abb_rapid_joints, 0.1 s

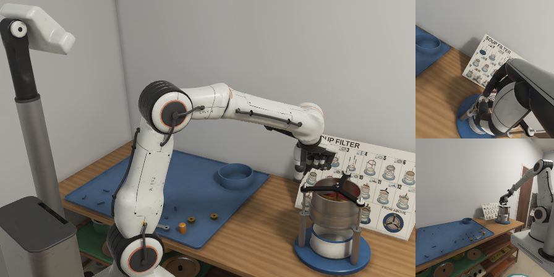R joints 19 11 102 22 50 -64, 651 -82 285, -4 12 -99, 97 22 -1, 5, tips 24 46 155, 26 81 157, 9 64 89, -14 61 80, -31 60 72. Torso joints 519. Base. Camera -442 -795 1036, 63 65 -42, 71 -71 -4
MoveAbsJ [18.9,11.3,101.7,22.3,50.2,-63.7], vmax, fine, tool0;
g_MoveTo 5.1;
Set_thumb [24.3,46.2,155.1];
Set_index [25.7,81.1,156.8];
Set_middle [9.1,64.0,89.0];
Set_ring [-14.4,61.1,79.6];
Set_little [-31.3,59.6,72.3];
Set_torso [518.7];
Set_base [0.0,0.0,0.0];

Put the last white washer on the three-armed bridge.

MoveAbsJ [19.8,12.6,100.8,22.8,50.0,-64.9], vmax, fine, tool0;
g_MoveTo 0.0;
Set_thumb [25.3,52.7,152.2];
Set_index [26.9,76.7,154.5];
Set_ring [-14.6,61.3,79.1];
Set_little [-30.6,59.6,72.4];
Set_base [0.0,-0.1,0.0];
